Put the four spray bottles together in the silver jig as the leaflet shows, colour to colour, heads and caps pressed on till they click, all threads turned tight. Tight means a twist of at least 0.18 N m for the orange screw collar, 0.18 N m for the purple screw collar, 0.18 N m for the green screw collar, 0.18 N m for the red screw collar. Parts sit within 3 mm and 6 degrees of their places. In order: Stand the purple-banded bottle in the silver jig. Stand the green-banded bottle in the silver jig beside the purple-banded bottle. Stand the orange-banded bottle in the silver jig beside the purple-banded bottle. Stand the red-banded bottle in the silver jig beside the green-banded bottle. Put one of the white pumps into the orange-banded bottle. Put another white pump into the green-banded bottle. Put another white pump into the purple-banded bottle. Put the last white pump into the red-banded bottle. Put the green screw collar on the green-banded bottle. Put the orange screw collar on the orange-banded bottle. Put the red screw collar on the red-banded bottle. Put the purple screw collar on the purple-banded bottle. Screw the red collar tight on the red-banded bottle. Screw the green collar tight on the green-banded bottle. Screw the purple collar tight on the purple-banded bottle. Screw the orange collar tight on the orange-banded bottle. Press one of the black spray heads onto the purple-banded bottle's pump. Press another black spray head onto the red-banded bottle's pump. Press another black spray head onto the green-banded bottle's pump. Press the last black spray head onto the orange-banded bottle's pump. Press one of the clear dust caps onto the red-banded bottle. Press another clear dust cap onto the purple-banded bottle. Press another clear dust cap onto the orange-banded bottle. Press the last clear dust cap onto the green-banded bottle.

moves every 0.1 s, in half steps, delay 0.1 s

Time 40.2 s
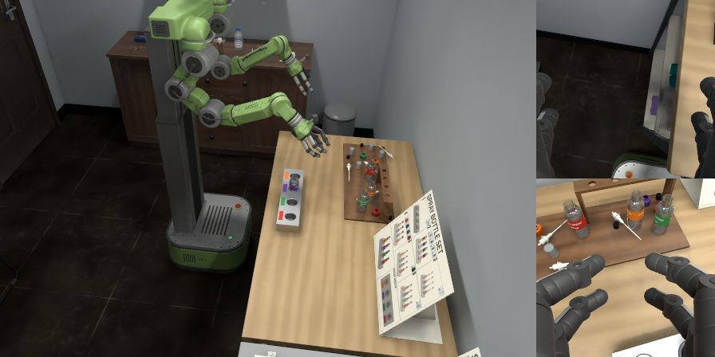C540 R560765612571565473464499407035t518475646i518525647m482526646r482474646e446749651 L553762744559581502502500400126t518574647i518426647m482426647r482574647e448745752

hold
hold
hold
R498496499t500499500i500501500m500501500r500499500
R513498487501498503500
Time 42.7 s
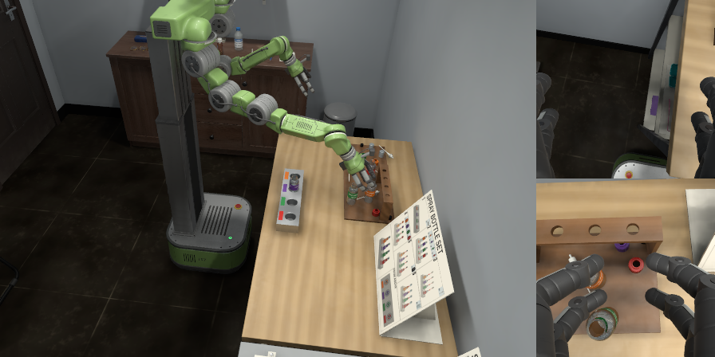C540 R601774573561579491486500401037t518474646i518526647m482527646r482473646e495724620 L554763743559581502502500400126t518574647i518426647m482426647r482574647e448745752

R458496549500534500500
R462498547500532500500
R476500527499520502500
R492500509499508502500
hold
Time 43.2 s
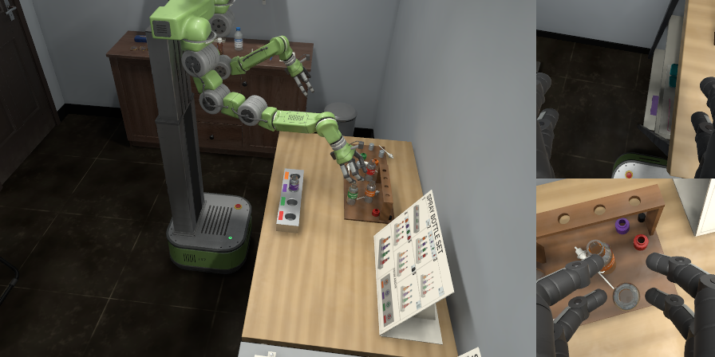C540 R593774582557579477463500407037t518474646i518526647m482527646r482473646e488731630 L554763744559581502502500400126t518574647i518426647m482426647r482574647e448745752

hold
hold
hold
hold
R497496505
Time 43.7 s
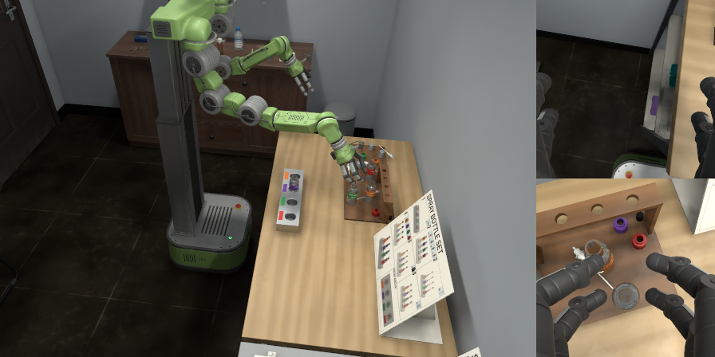C540 R593774582557579477462500407037t518474646i518526647m482527646r482473646e488731630 L554763743559581502502500400126t518574647i518426647m482426647r482574647e448745752

hold
hold
hold
hold
R497512501
R498526499
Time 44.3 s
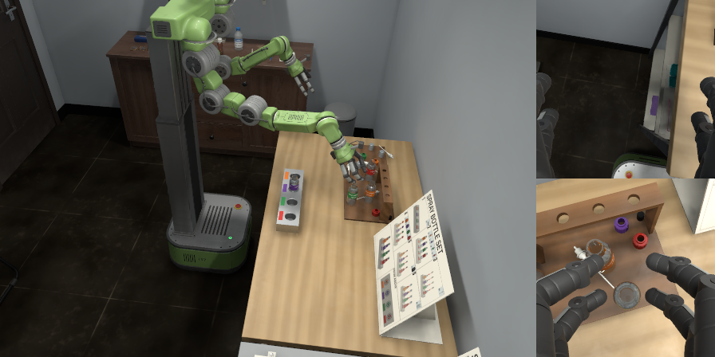C540 R593774582557579477462500407037t518474646i518526647m482527646r482473646e488731630 L554763743559581502502500400126t518574647i518426647m482426647r482574647e448745752

R498532499
R499530502
R496526502
R496518502
R497508501
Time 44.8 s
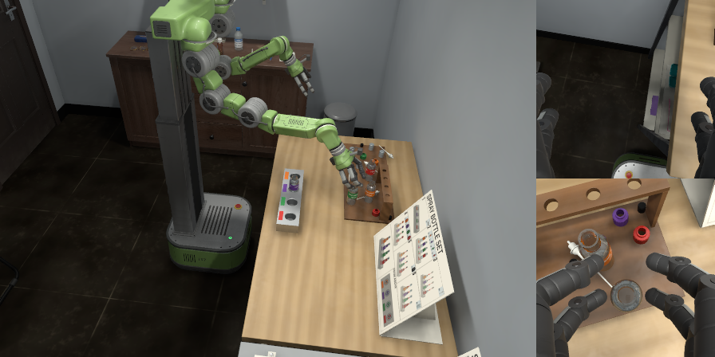C540 R593782582556579477462500407037t518474646i518526647m482527646r482473646e488734630 L554763743559581502502500400126t518574647i518426647m482426647r482574647e448745752

hold
hold
Rt500502500i500497500m500498500r500502500
Rt500508500i500492500m500492500r500508500
Rt500512500i500488500m500489500r500511500
Rt500511500i500489500m500489500r500511500
